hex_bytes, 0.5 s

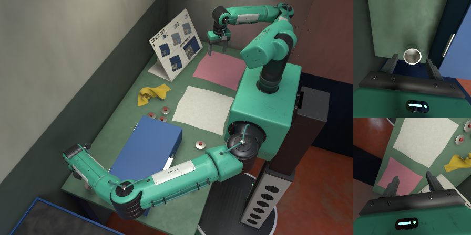R 209 955 1206, 1 100 -1, -95 1 -31, 73. L -415 1184 582, 0 100 -1, 93 -1 -37, 74. Base. Camera 2135, -1 78 62, 100 1 0

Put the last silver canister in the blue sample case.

8008008008008008005747BC812A0080080080053D800800800
